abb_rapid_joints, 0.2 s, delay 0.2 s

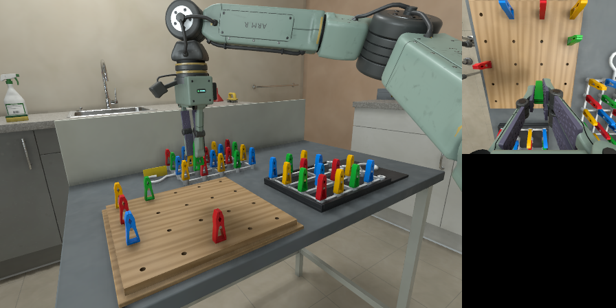R joints 22 113 -80 92 -66 98 -39, 675 239 151, 0 1 -100, 92 39 1, 12. Torso joints 546. Camera 146 228 281, 96 -11 -27, -13 -99 -4
MoveAbsJ [22.5,113.2,-80.1,92.3,-66.3,97.7,-39.3], vmax, fine, tool0;
g_MoveTo 12.3;
Set_torso [545.5];

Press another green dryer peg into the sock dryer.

MoveAbsJ [34.7,111.2,-77.9,93.4,-67.8,99.9,-49.9], vmax, fine, tool0;
g_MoveTo 7.5;
